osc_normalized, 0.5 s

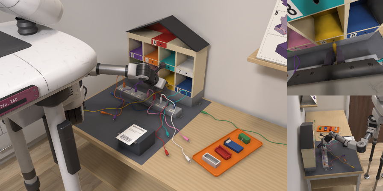R 843 34 83, 71 0 -71, -1 -100 0, 10. Base. Camera -218 -740 865, 64 55 -53, 64 -77 -2

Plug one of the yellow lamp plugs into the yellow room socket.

[0.075, 0.004, -0.005, 0.000, 0.000, 0.000, 1.00, 0.000, 0.000, 0.000]
